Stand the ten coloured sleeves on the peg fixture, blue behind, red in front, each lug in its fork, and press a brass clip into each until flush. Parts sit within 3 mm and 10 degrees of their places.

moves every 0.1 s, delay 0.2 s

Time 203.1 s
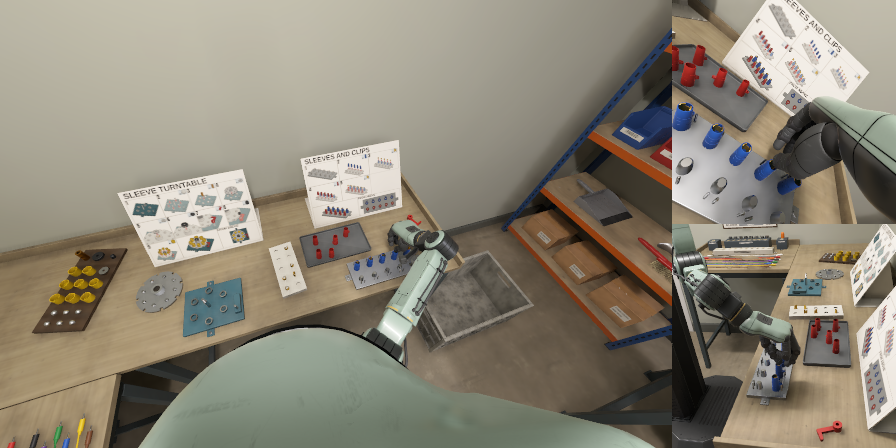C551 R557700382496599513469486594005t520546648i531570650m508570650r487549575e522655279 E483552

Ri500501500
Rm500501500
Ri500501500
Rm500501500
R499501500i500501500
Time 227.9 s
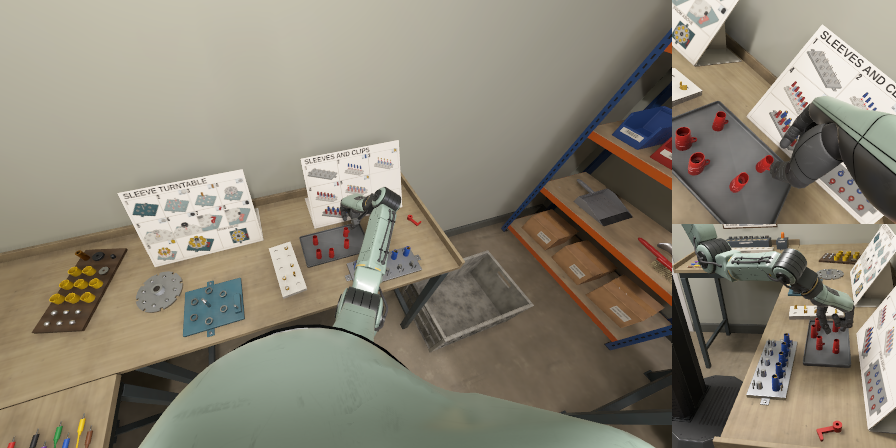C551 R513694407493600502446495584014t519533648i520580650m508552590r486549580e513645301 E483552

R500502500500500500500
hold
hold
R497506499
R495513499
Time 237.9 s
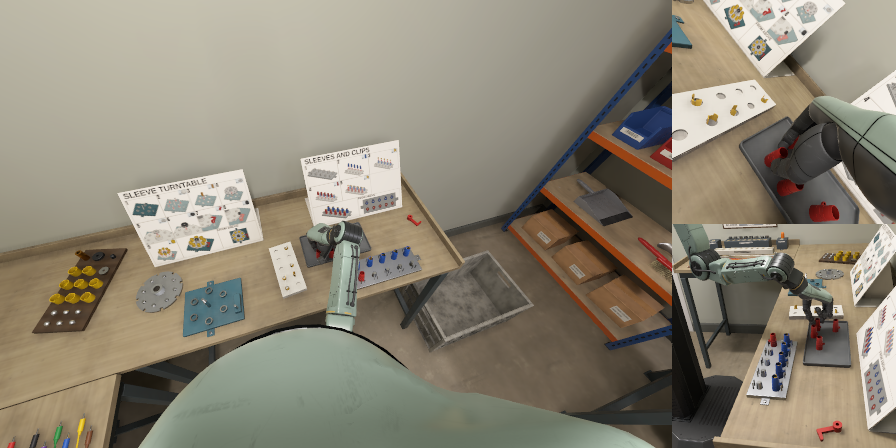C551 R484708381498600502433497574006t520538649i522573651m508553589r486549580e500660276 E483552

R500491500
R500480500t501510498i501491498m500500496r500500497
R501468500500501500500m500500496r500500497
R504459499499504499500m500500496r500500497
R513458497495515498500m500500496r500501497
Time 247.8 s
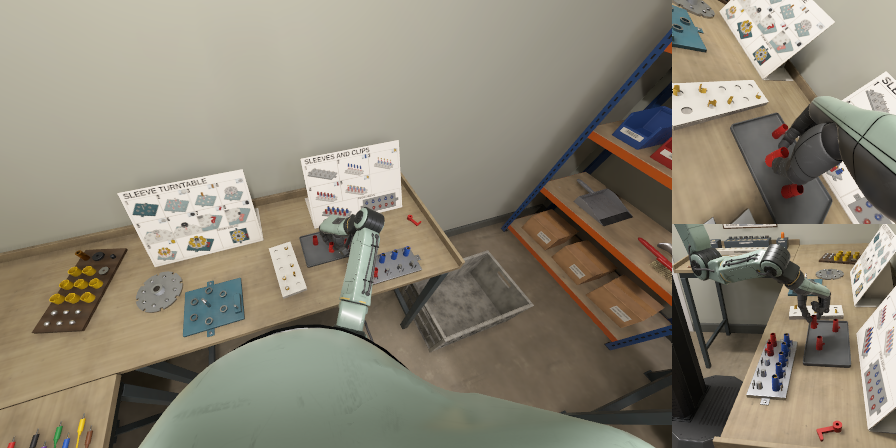C551 R497695382498600503425497566005t519540648i521573650m508553583r486549574e505657283 E483552

R535484498489538496500m500500496r500501497
R536492497491539496500
R536495497492540496500m500500497r500501497
R535498495494540496500
R535499494495540496500
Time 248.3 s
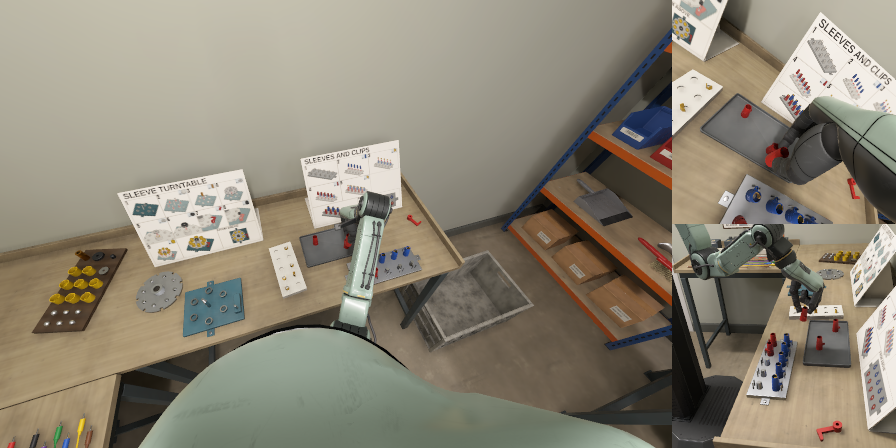C551 R514682380500599484478515596005t519540648i521573650m508553578r486550570e506656285 E483552

R535501493496541496500
R535502493498541495500
R534503491499540494500
R534504490501540493500
R534505489502540493500
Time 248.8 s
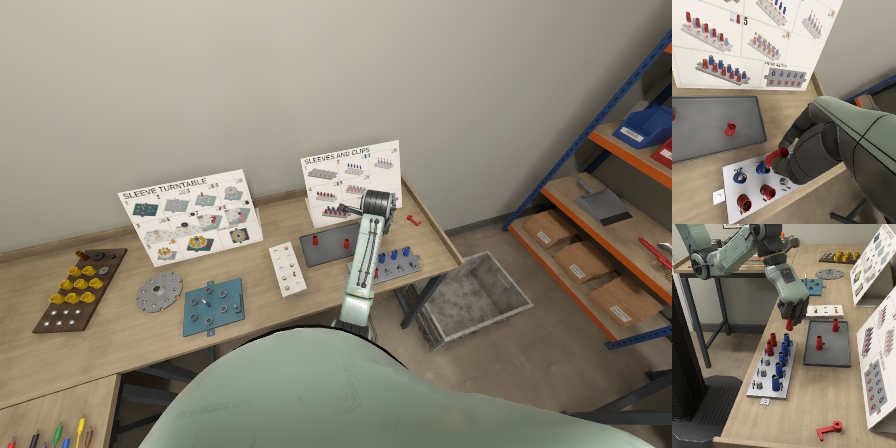C551 R533682377490597480552522582005t519540648i521574650m508553576r486551568e507655286 E483552

R534507488502540492500
R534510487504540490500
R532514486505538489500
R527521487504532489500
R521527490503524490500
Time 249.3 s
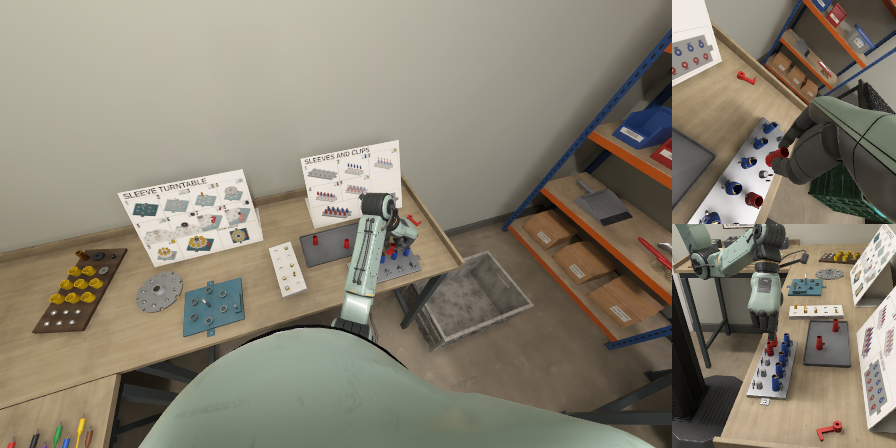C551 R551685371491599493597510523005t519540648i521574650m508553576r486551568e507655286 E483552

R512527494502514493500
R504522497
R501513499
hold
hold
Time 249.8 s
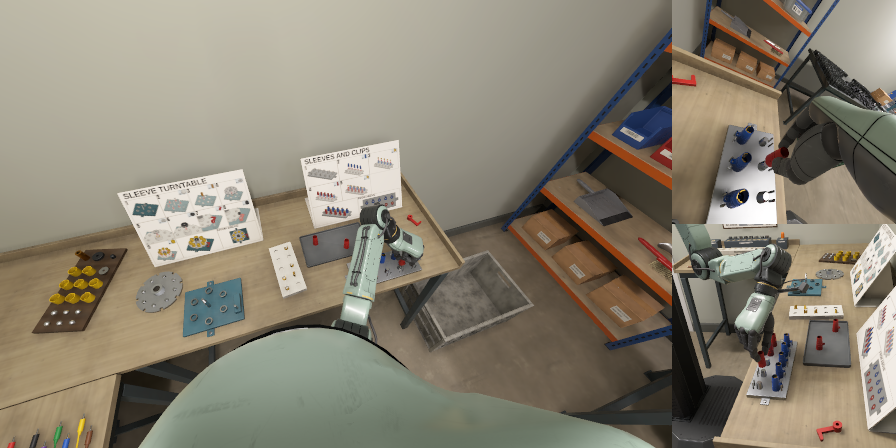C551 R561697367503600500599497486004t519540648i521574650m508553576r486551568e507655285 E483552

hold
R499505500
R498511501
R498513501
R499512500
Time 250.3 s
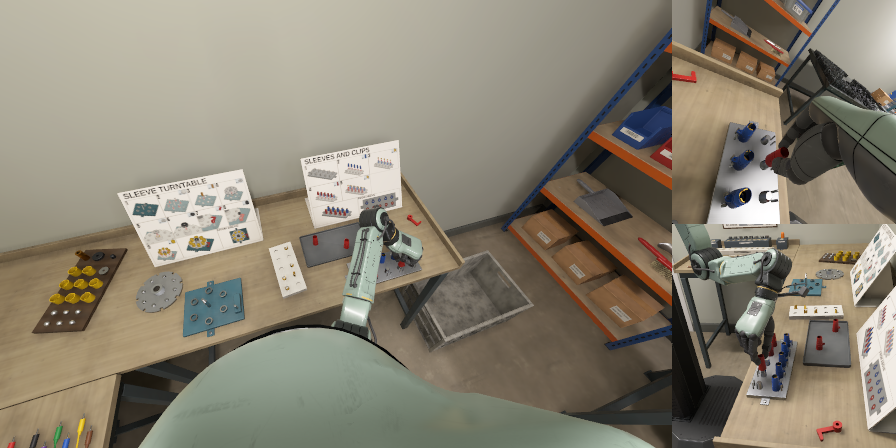C551 R561699367504600499599496486004t519540648i521574650m508553576r486551568e507656285 E483552

R500511500
R500510500
hold
R500501500
hold
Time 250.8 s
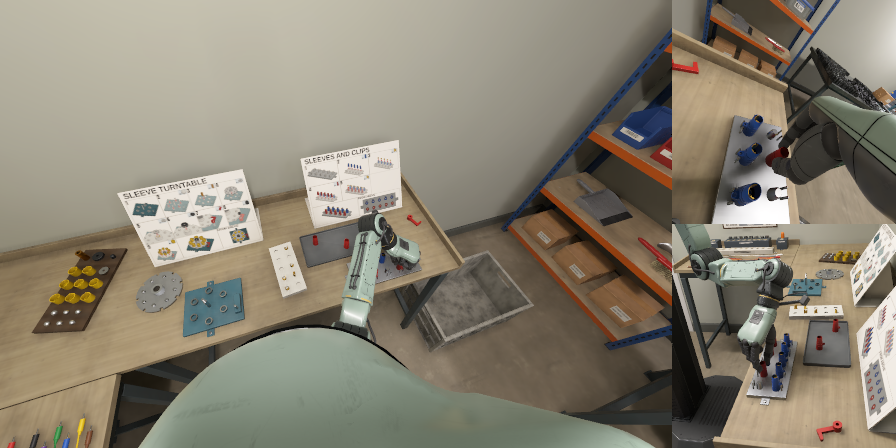C551 R561706367504600499599496486004t519540648i521574650m508553576r486551568e506656285 E483552

hold
Rt500504499i500497499
Rt501500500i500499500
Rt500499500i500501500
Rt500499500
Rt500499500i500501500
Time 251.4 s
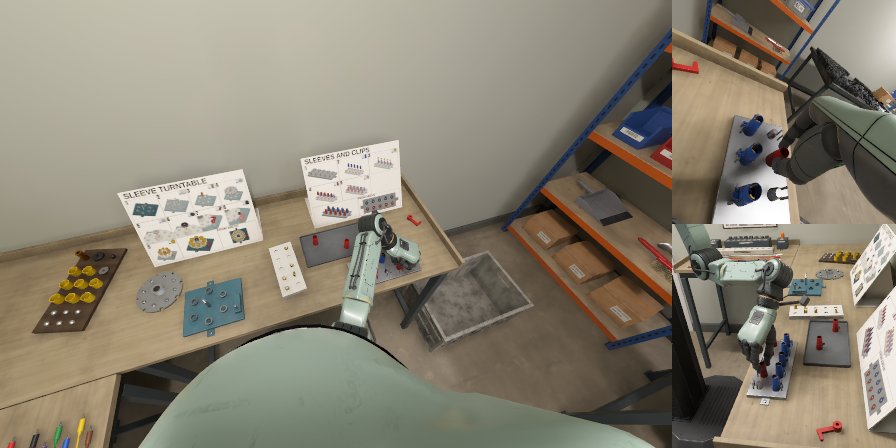C551 R561706367504600500599496486005t519539648i521574650m508553576r486551568e506656285 E483552

Rt500499500i500501500
Rt500497500i500503500
R500499500
R500491500t500497500m500501504r500499504
R498482501500498500500t500498500i499501500m500499505r500498507
R490474506498491503500t500498500i499501500m500499510r500497508
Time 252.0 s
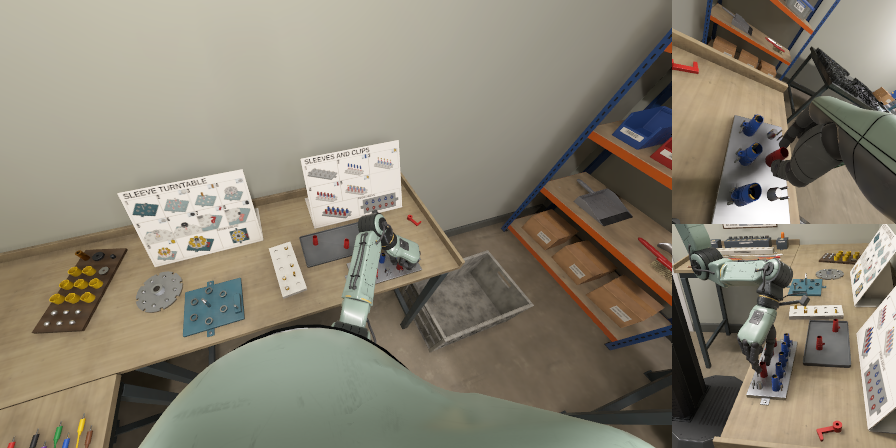C551 R561705367504600499599496486011t519535648i521578650m508553576r486551568e507656284 E483552

R481471512496482506500r500499507
R471477518494472509500m500500506r500500505
R463487521493464510500
R460493522494461510500m500501503r500500502
R460495521495461509500
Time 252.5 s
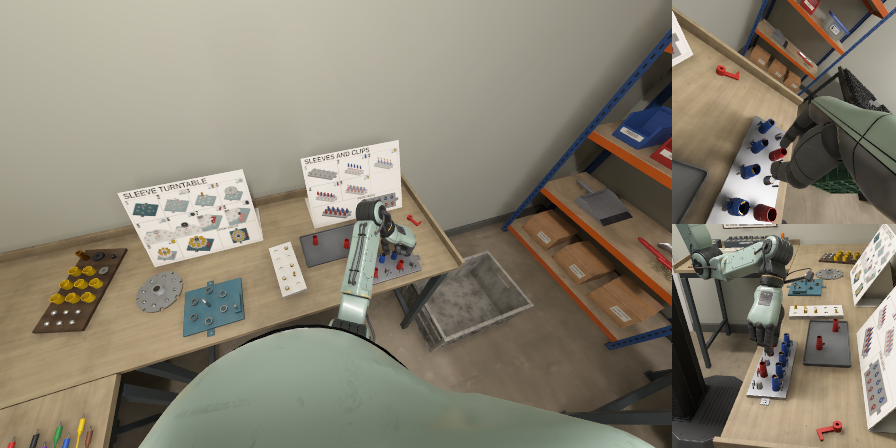C551 R548692374494599490596509527013t519533648i520579650m508552588r486548579e506655287 E483552

R460497519496460508500
R459499518498460507500
R458500518500460506500
R458500517501459506500
R457500515502459506500
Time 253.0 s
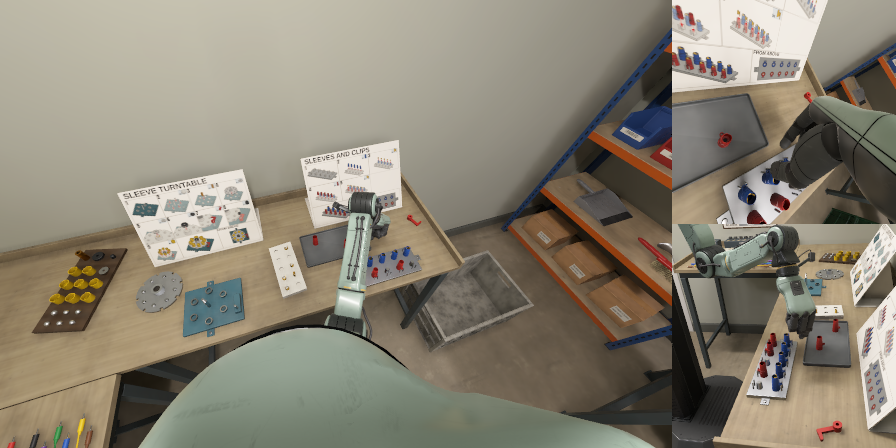C551 R528690384493597478556522580014t519533648i520579650m508553590r487548580e504654289 E483552

R457501514504460505500
R456502513505460505500
R455502512507460506500
R455503512509461506500
R455505510510462506500
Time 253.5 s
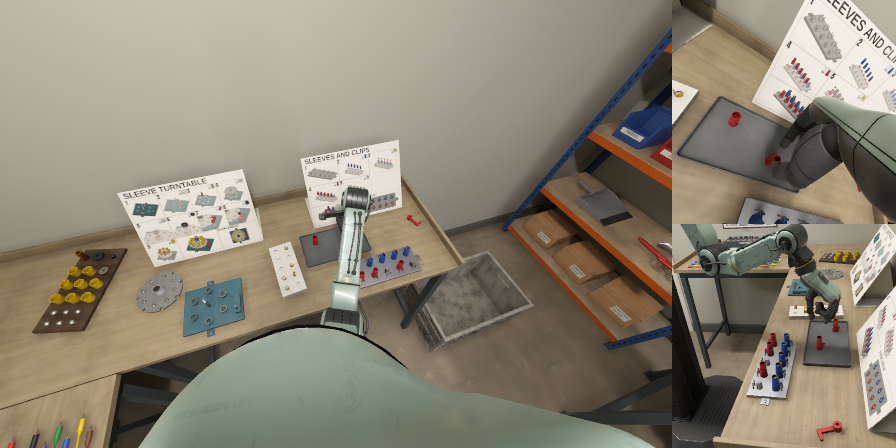C551 R504691392502598481481519596014t519533648i520579650m508553590r487548580e503652292 E483552

R458507509511466506500
R464509507510472506500
R477514504507482505500
R489516502504492503500
R497511500
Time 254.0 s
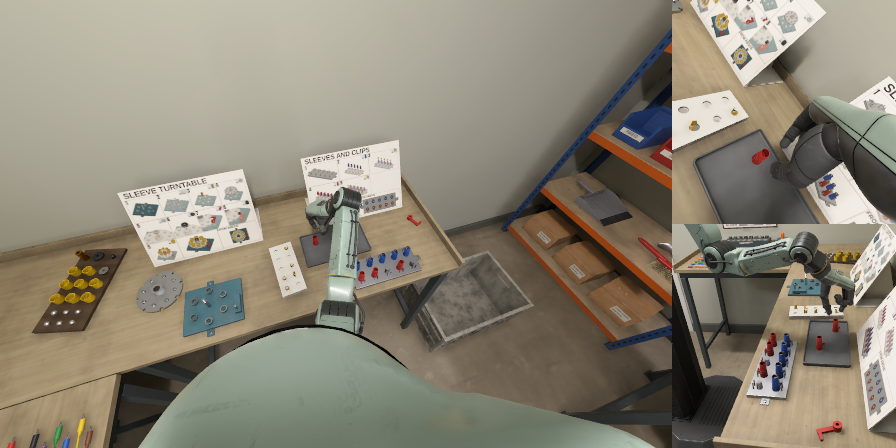C551 R482694398500600500426500568014t519533648i520579650m508553590r487548580e501650296 E483552

R499504499500500501500
hold
hold
R498507498
R496514497
R497517498
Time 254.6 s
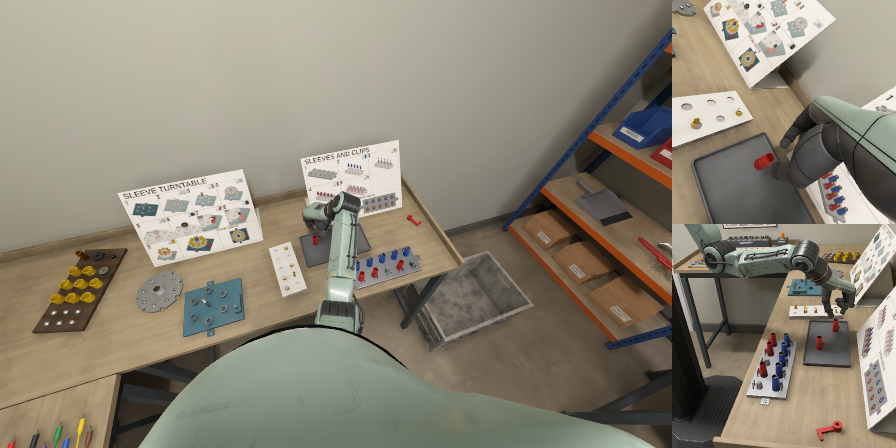C551 R481698398498600502424497565014t519533648i520579650m508553590r487548580e501650296 E483552

R499516499
R500514500
R500512500
R500507500
hold
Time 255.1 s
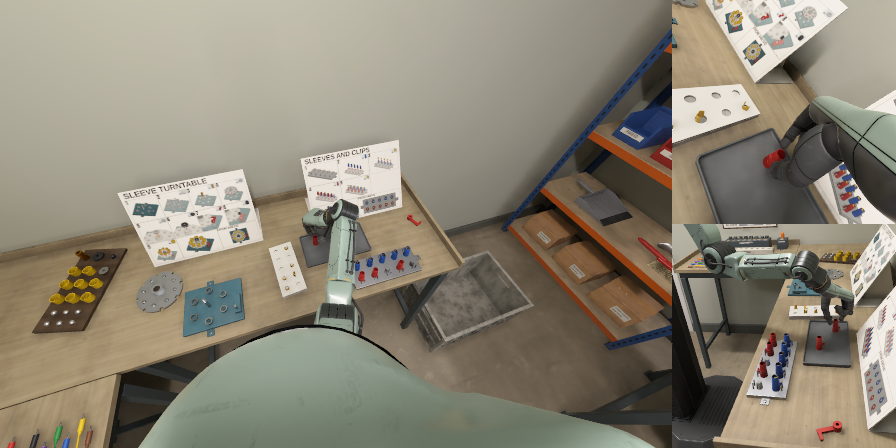C551 R480706397498600502424497565014t519533648i520579650m508553590r487548580e500651295 E483552

hold
hold
Rt500502500i500497500
R500500500t500504500i500496500
Ri500496500
Rt500503500i500496500
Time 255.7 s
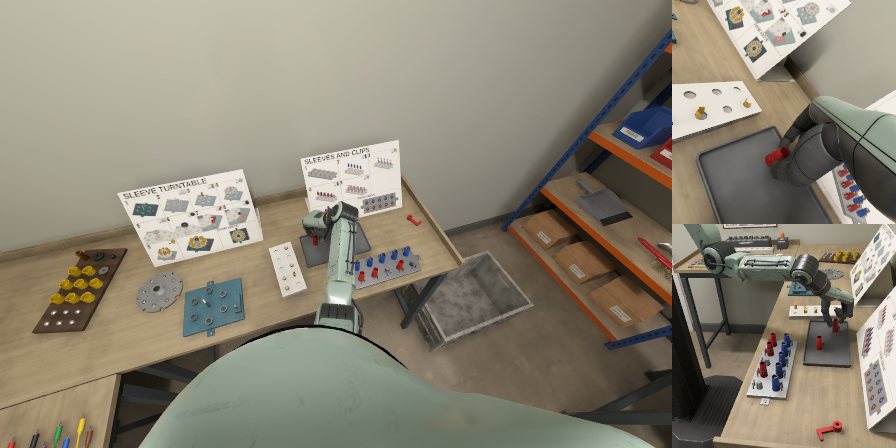C551 R480708397498600502424497565012t519534648i520578650m508553590r487548580e500651295 E483552

Rt500503500i500496500
Ri500495500
Rt500499500i500499500
R500499500t501503499i501496498m500500499r500500499
R500491500t501507498i501493497m500499496r500500496
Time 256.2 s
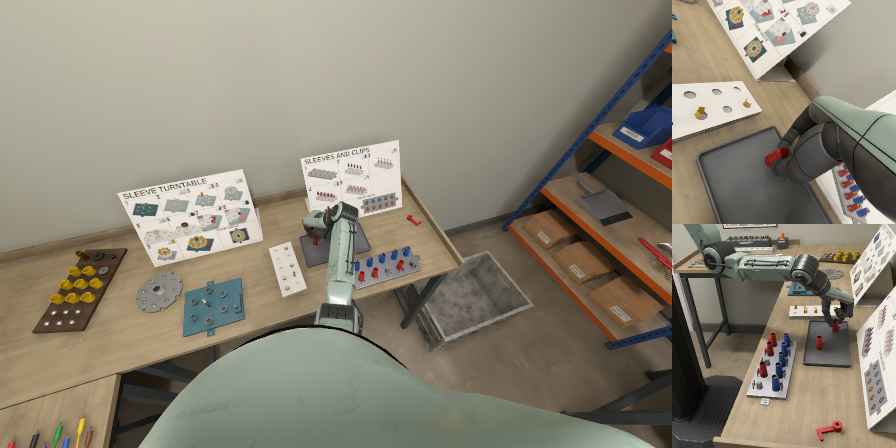C551 R480708397498600502424497565006t519538648i521573651m508553590r487548580e500651295 E483552

R500481500t501509498i501493498
R501470499m500500496r500500496
R504461499498503499500m500500496r500500497
R516458496494515497500i501492498m500500496r500500497
R528461492490526496500m500500496r500501497
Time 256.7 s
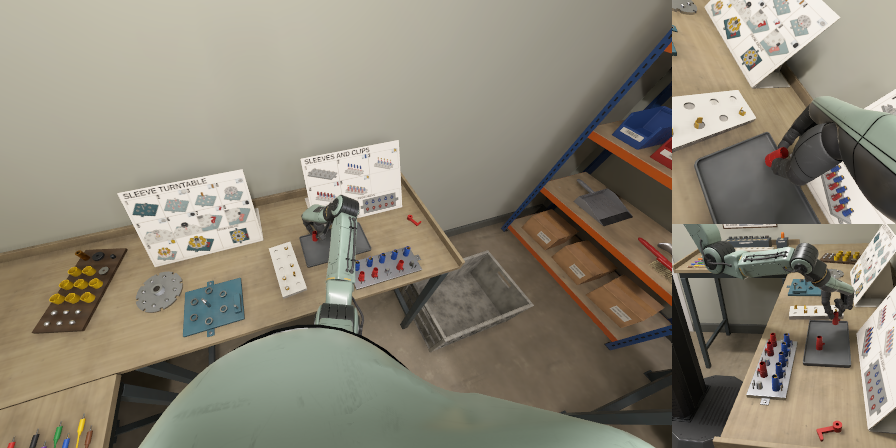C551 R480698397498600502424497565005t520539648i521572650m508553585r487548575e500651295 E483552

R535472489489534496500m500500496r500501497
R539483488489538495500
R539492487490540495500m500500496r500501497
R539496486492541496500
R538499485494541496500
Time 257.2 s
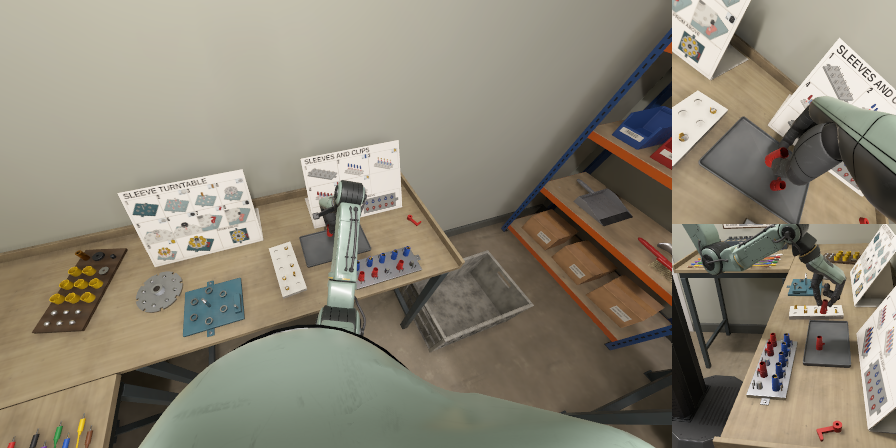C551 R497682391501599485471515595005t519538648i521572650m508553579r486549571e501652294 E483552

R538500485495541495500m500501498r500501498
R537502483496542495500
R537503482497542495500
R536504481499541494500
R536504481501541493500
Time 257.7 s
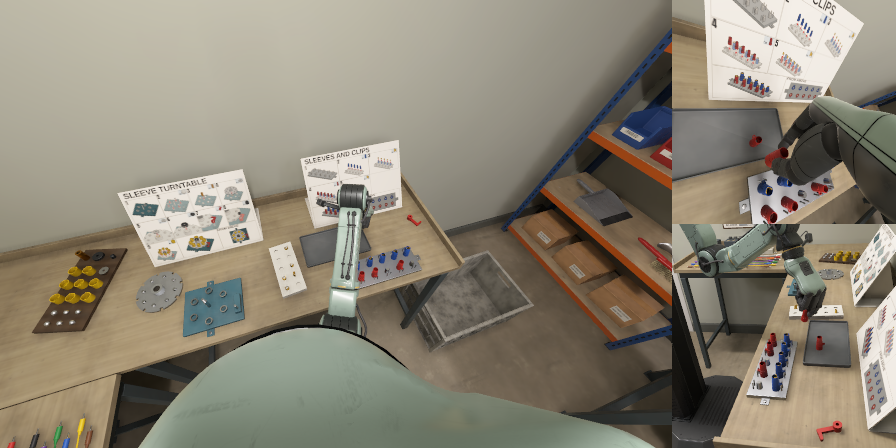C551 R517681382491597479547523585005t519538648i521572650m508554576r486551567e502654289 E483552

R536505479502541493500
R535507478503541492500
R535510477504541490500
R534513477504539489500
R529521478504533490500
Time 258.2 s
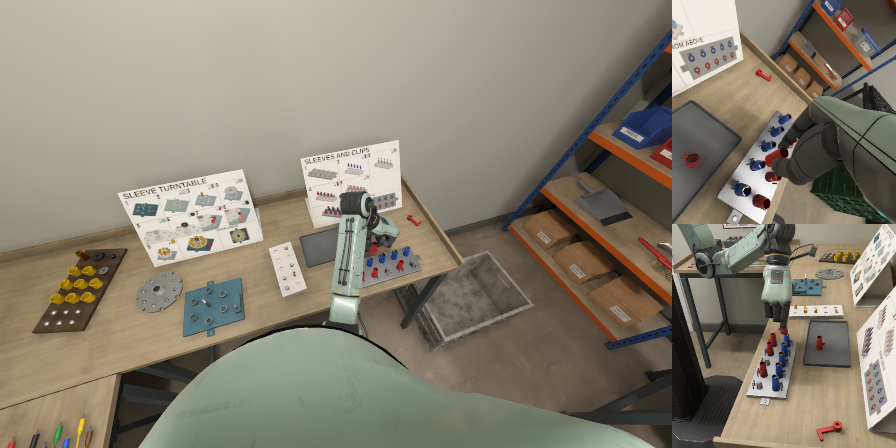C551 R536684372491599491596512527005t519538648i521572650m508554575r486551567e502656286 E483552

R522528482504525491500
R513528489502515494500
R505522496500505497500
R500513499
hold
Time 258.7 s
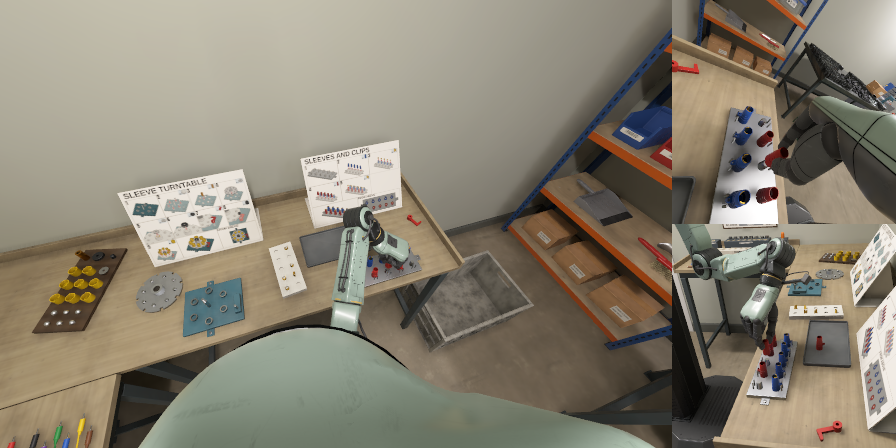C551 R549696363502600500598498481005t519538648i521572650m508554575r486551567e502657282 E483552

R500500500
hold
R500501500
R500506500
R500510500
R500512500
R500512500
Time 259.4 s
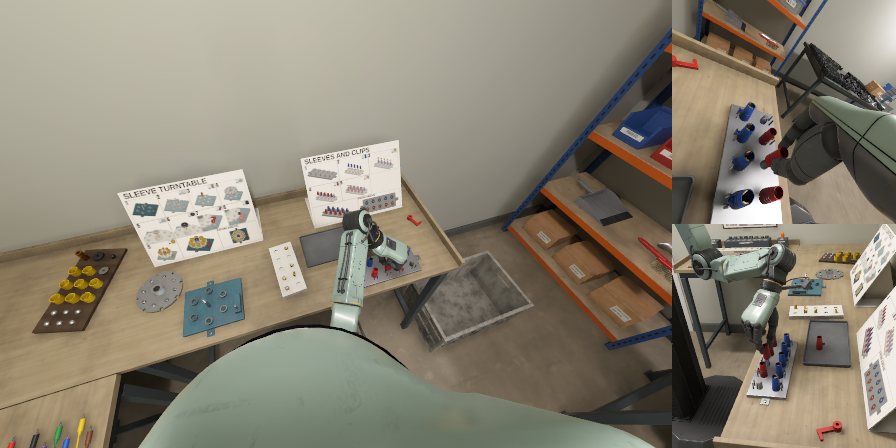C551 R549699363503600499598497481005t519538648i521572650m508554575r486551567e502657282 E483552

R500510500
R500508500
R500505500
R500502500
hold
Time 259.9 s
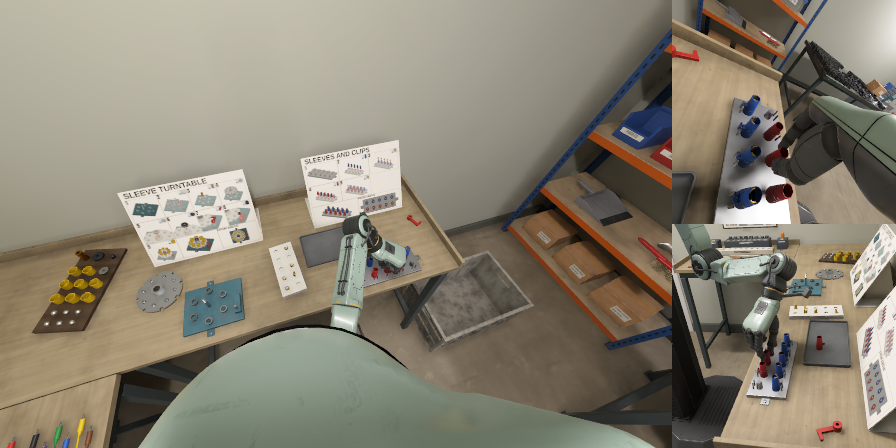C551 R549705363503600499598497481005t519538648i521572650m508554575r486551567e502658281 E483552

hold
Rt501506499i501495499r500501500
Rt500502500i500498500r500501500
Rt500499500i500501500r500499500
Rr500499500
Rt500499500
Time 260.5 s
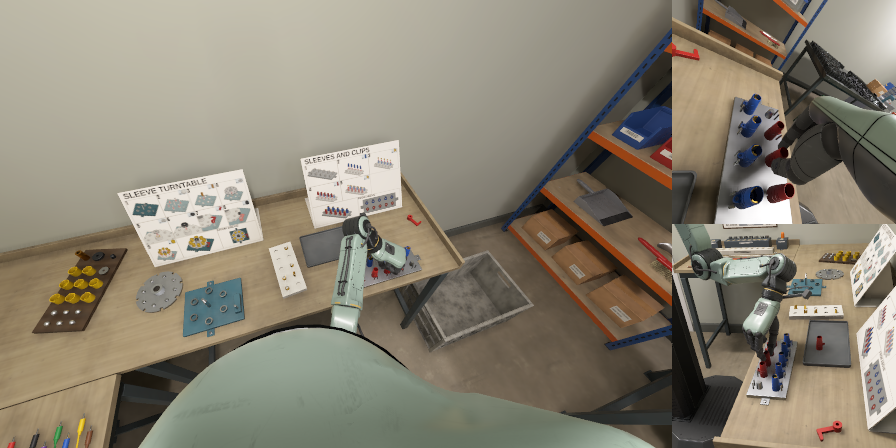C551 R549706363503600499598497481007t519537649i521573650m508554575r486551567e502658281 E483552

Rt500499500i500501500
Rt500497500i499503500
R500499500t500496500i499504500
R500491500i499504500m500500502r500499502
R500480501500498500500m500499506r500499506
R497472507498490504500i500502500m500499505r500497508
R493469513495480508500m500499508r500498508
R490475519494470510500m500500505r500499506
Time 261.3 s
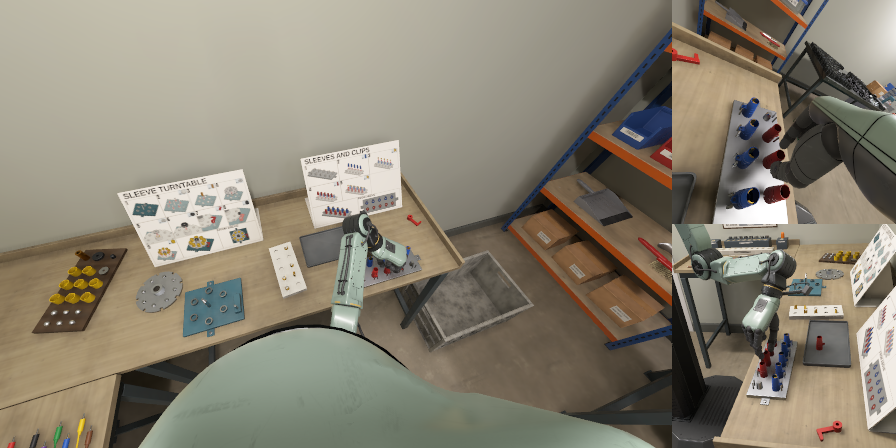C551 R549701364503600500598497483014t519533649i520579650m508553578r487550570e502658281 E483552

R487485523493463511500m499501505r500501504
R485492523494460510500m499500503
R484495522495459509500m500500503
R484497520496459508500m500500503
R483498519498459508500
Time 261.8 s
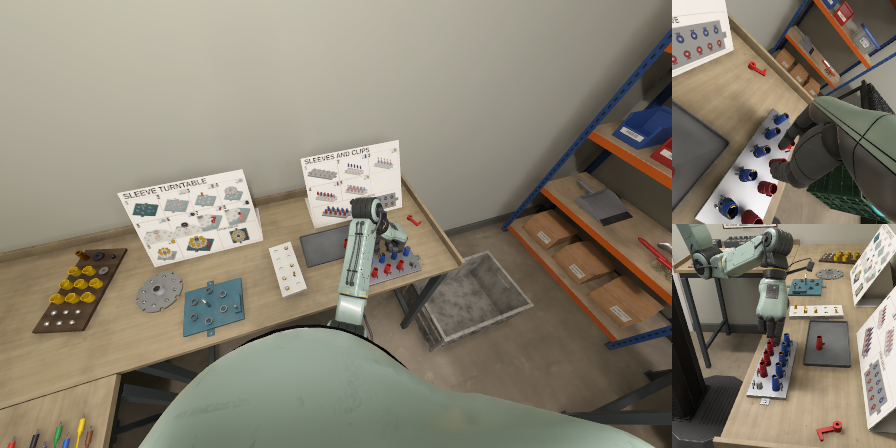C551 R542690373490598485591515539015t519533649i521580650m508553586r487549579e505655286 E483552

R483499518499458507500
R482500516500458506500m500500501
R482501515501459507500
R481501514502459507500
R481501512503458506500
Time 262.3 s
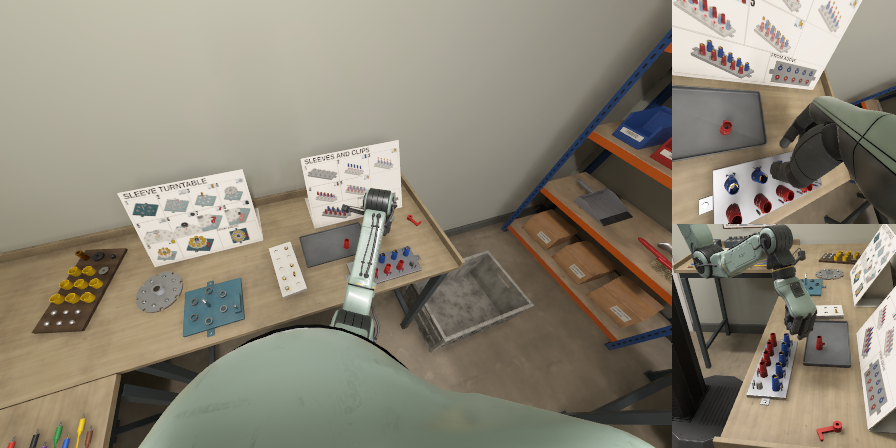C551 R533689383495596472533528590014t519533649i521580650m508553589r487549579e509652291 E483552

R481502511504458506500
R481502510506459507500
R481503508507460508500
R482504507508461508500
R482505506509461508500
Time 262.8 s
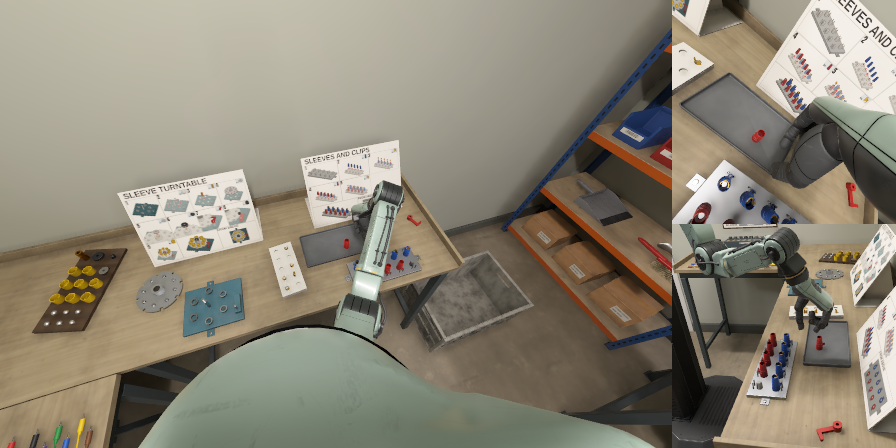C551 R523690390506597478455522587014t519533649i521580650m508552589r487549579e513647299 E483552

R483507505509465509500
R485510504509470509500
R490514502507480506500
R495516501503490503500
R498511500501496502500
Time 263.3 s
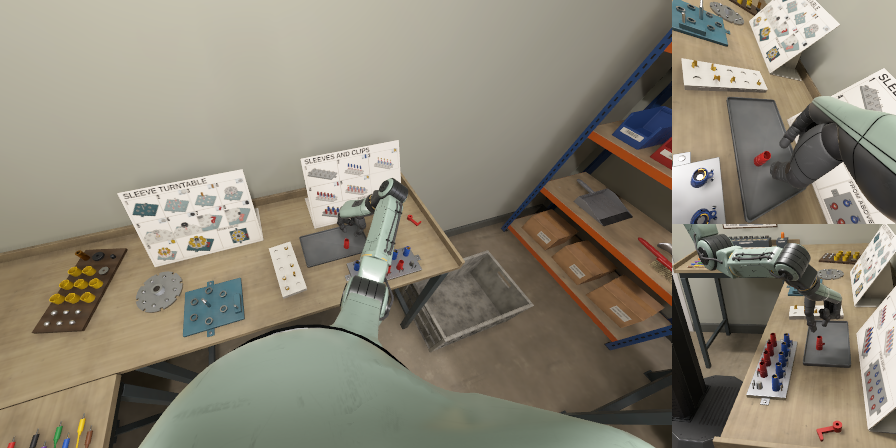C551 R513694394499600499407499536014t519533649i521580650m508552589r487549579e517640307 E483552

hold
hold
hold
R498507497
R497514496
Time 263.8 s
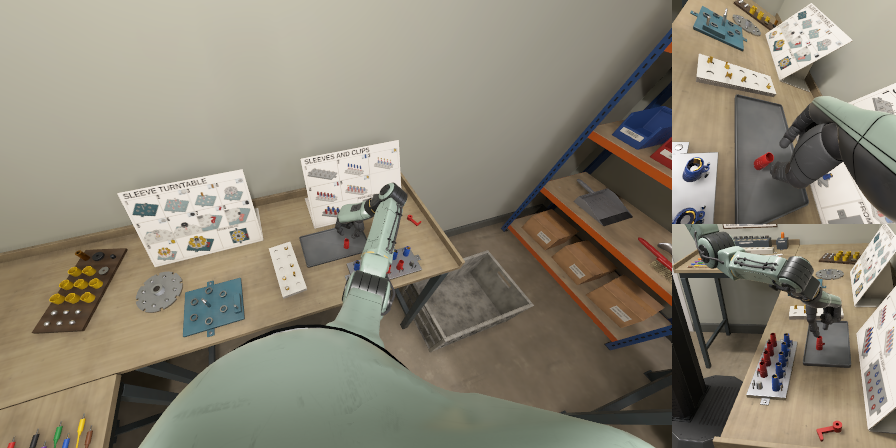C551 R512698395497600501405496530014t519533649i521580650m508552589r487549579e518639308 E483552

R498517496
R499516498
R500515500
R500512500
R500506500
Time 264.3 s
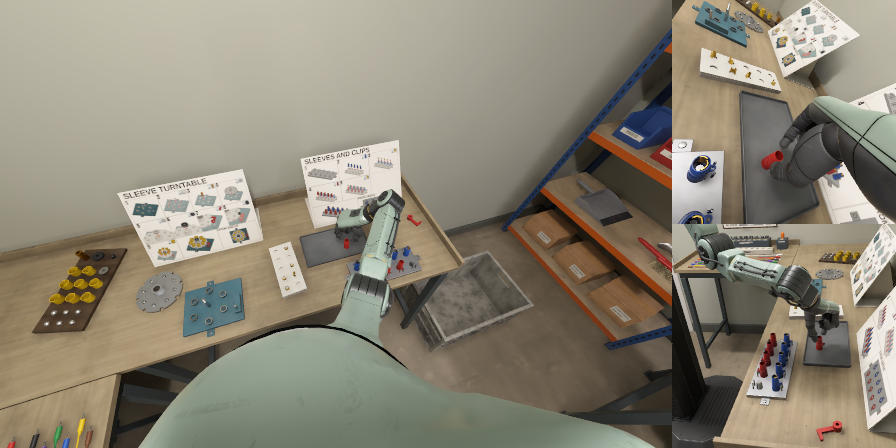C551 R511705393496600501405496530014t519533649i521580650m508552589r487549579e517640308 E483552

hold
hold
hold
Rt500501500i500497500
Rt500505500i500494500
hold
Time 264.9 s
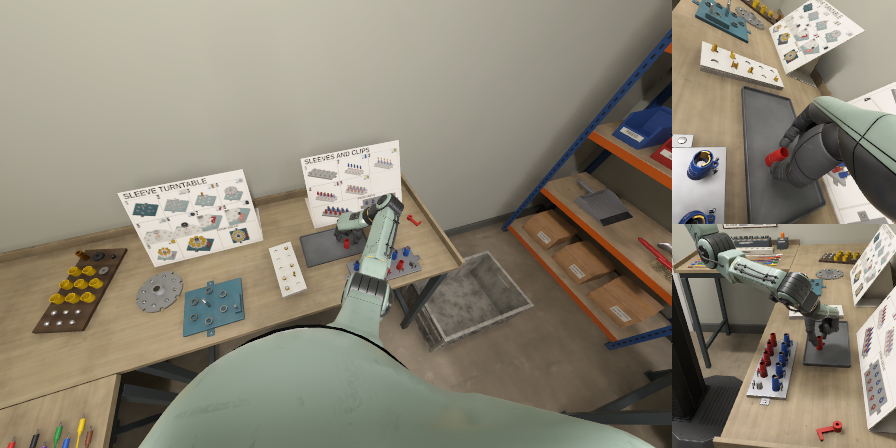C551 R511708393497600501405496530014t519533649i521580650m508552589r487549579e517640308 E483552

R500500500t500504500i500494500
Rt500504500i501494500
Rt500501500i500499500
Rt501503499i501496498m500500499
R500499500t501507498i501492497m500500496r500500497
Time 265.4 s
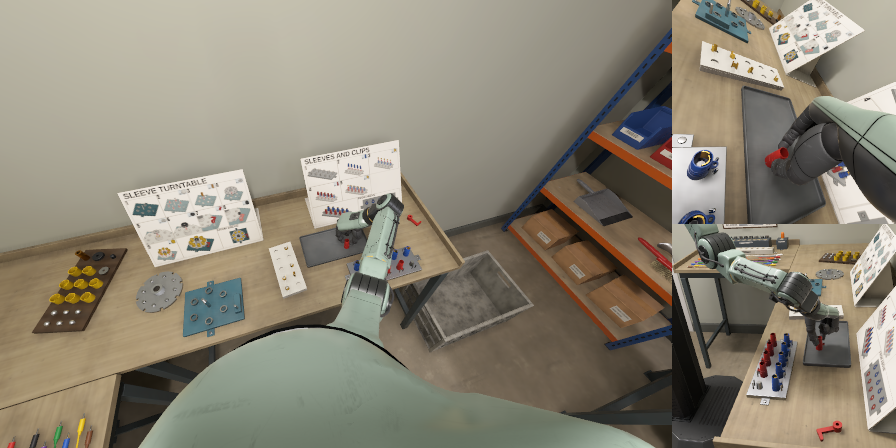C551 R511708393497600501405496530006t519537649i521573651m508553590r487549579e517640308 E483552

R500491500t501509497i501491497
R500481500m500500496r500500496
R501469500500501500500m500500496r500500497
R503460500499504499500t501508498m500500496r500500497
R511458500495515496500m500500496r500500497
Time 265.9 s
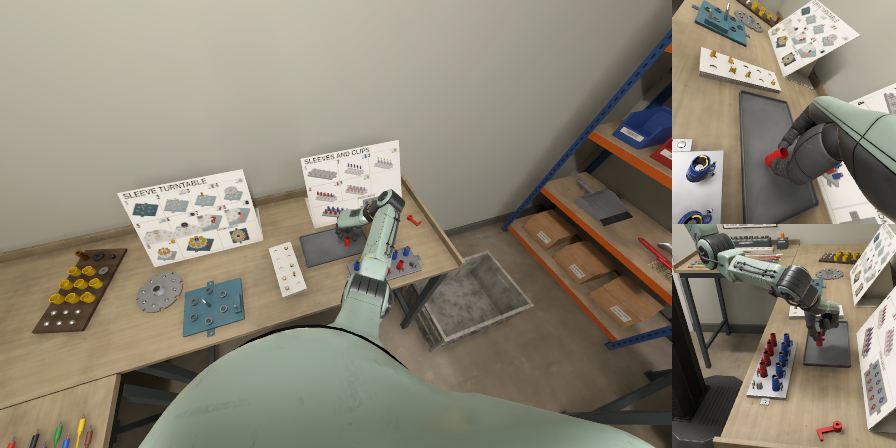C551 R511700393497600501405496531005t519538648i521572650m508553584r487549575e517641307 E483552

R519461500492526494500
R525471500490533493500m500500496r500501497
R527482500490538493500
R528490499491540494500m500500497r500501497
R528495498492540495500m500501497r500501497
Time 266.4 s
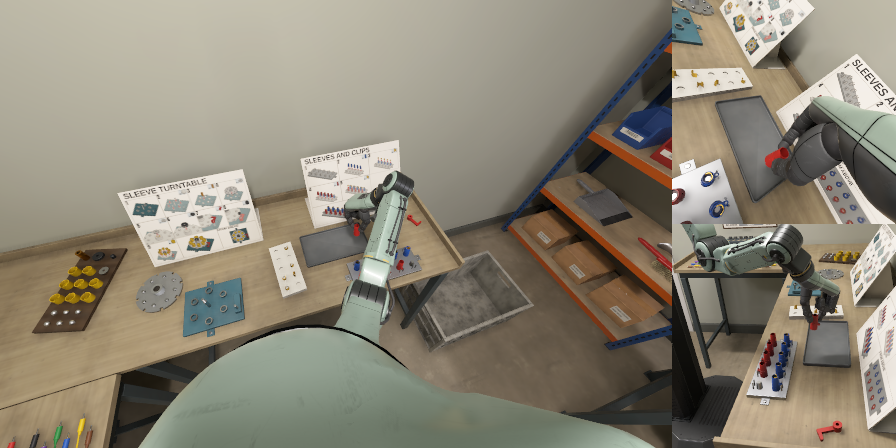C551 R521682393504599489426511567005t519538648i521572650m508553579r487549571e517642304 E483552

R528498497494541495500
R528499496495541495500
R528500495495541495500
R528501494496541495500
R528502492497540494500
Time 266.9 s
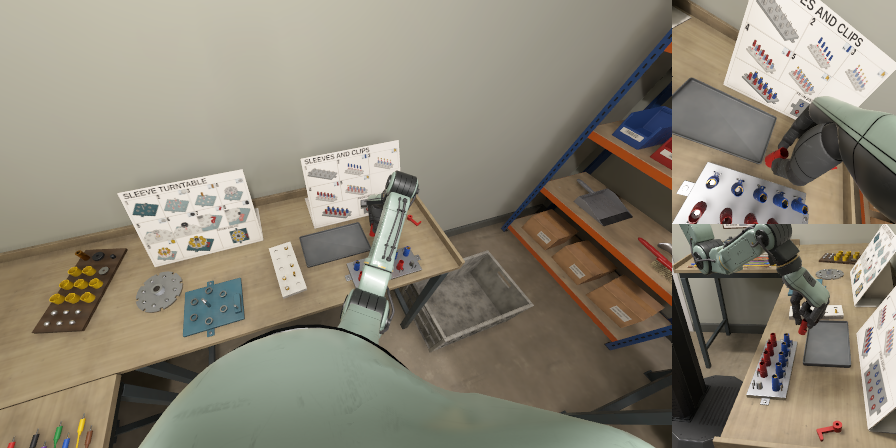C551 R536680390497597475495525597006t519538648i521572650m508554576r486551568e517646300 E483552

R527502491497540494500
R527502490498541494500
R526503489499541494500
R525504487500541493500
R525505486500540492500
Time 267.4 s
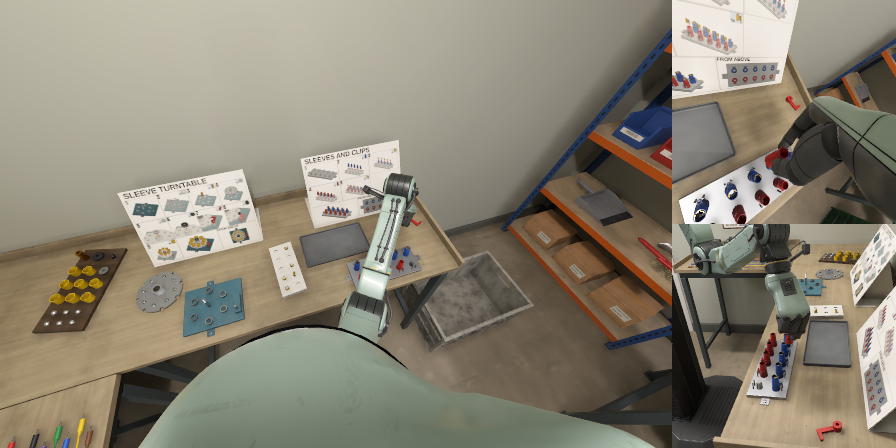C551 R551680386485596477567527570006t519538648i521572650m508554576r486551568e516647299 E483552

R524506484501540491500
R523507483502540490500
R523510482502540489500
R522514482502539488500
R519521483502533488500
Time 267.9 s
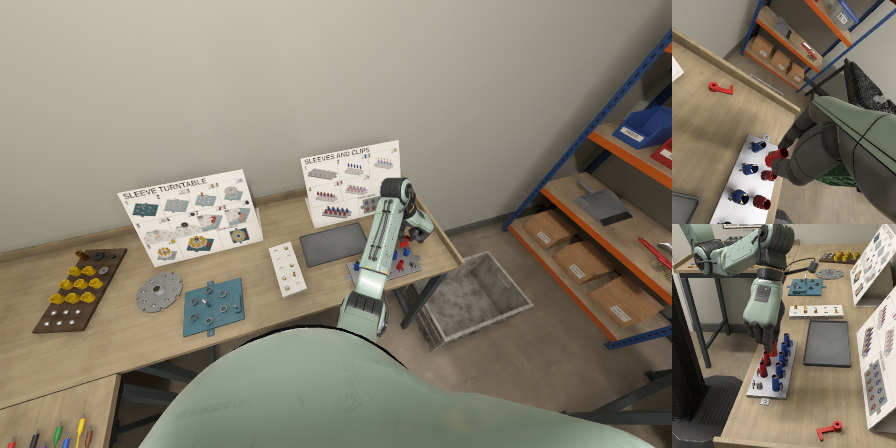C551 R565683378488599493599512502006t519538648i521572650m508554576r487551568e515647299 E483552

R515528486502526489500
R509529491501515493500
R503524497500505497500
R500514499
hold
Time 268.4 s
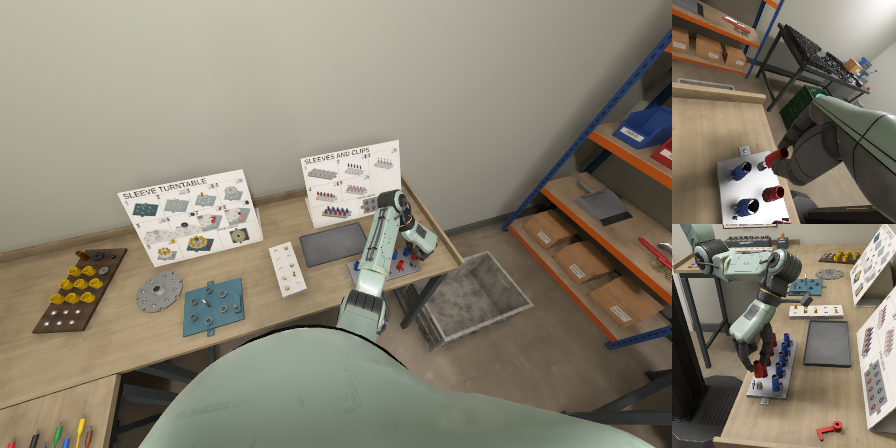C551 R573696371503600499590497456006t519538648i521572650m508554576r487551568e515646300 E483552

hold
hold
R499505500
R499511500
R500513500
R500512500
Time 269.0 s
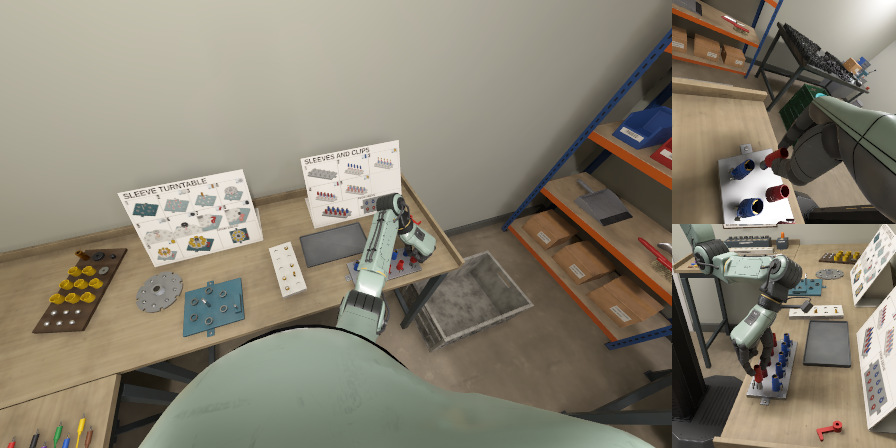C551 R573699371503600499590497456006t519538648i521572650m508554576r487551568e515646300 E483552

R500510500
R500509500
R500505500
hold
hold
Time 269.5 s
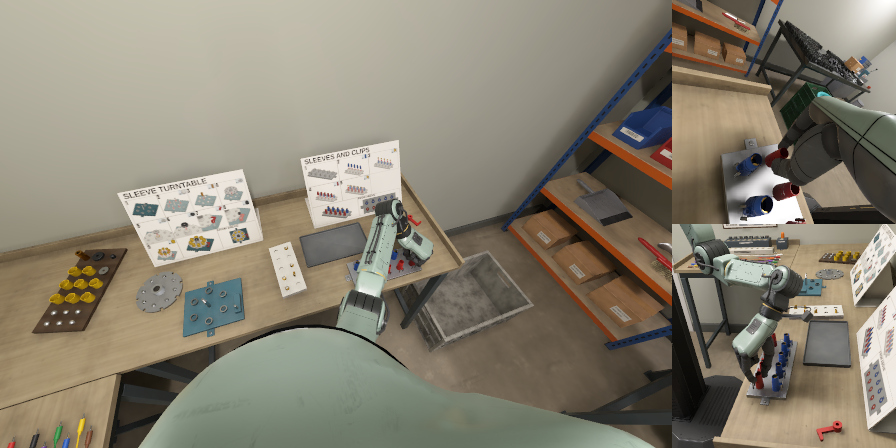C551 R573705371503600499590497456006t519538648i521572650m508554576r487551568e515646300 E483552

Rt501506499i501494499r500501500
R500500500t500502500i500498500
Rt500499500i500500499r500499500
Ri500500499r500499500
Rt500499500i500501500
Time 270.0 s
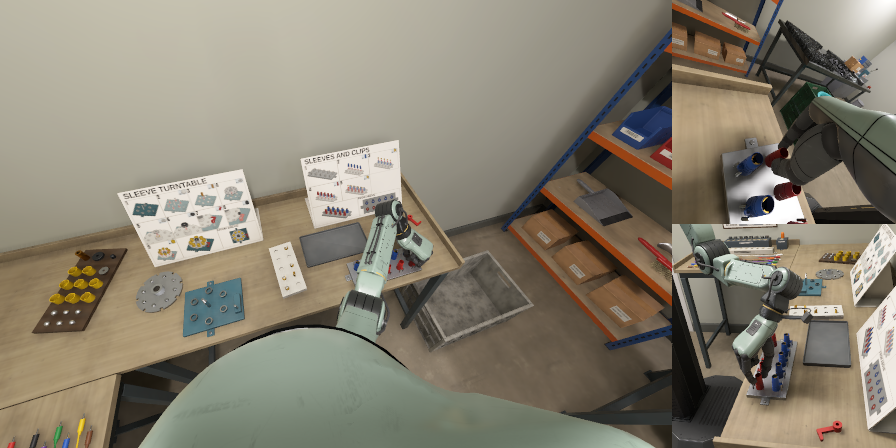C551 R573706371503600499590497456007t519537648i521573651m508554576r486551568e515646300 E483552

Rt500499500i500501500
Rt500497500i499503500
R500498500t500497500i499503500
R500491500i499504500m500500502r500499502
R498482500500499500500i500503500m500499506r500499506
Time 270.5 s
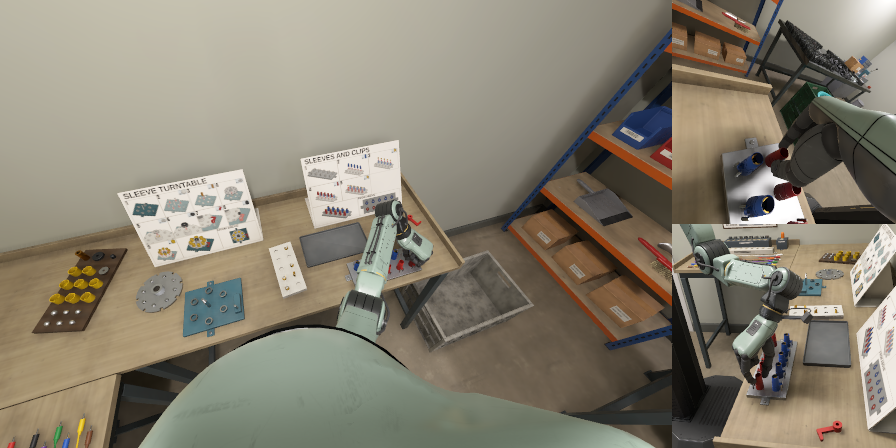C551 R573706371503600499590497456011t519535648i521575650m508554576r487550568e515646300 E483552

R486476501499496500500m500497507r500498507
R472473501499491501500i500501500m500499508r500499507
R455478502498486502500r500500506
R443485503497481503500m500501505r500500504
R437491503497478503500r500500503
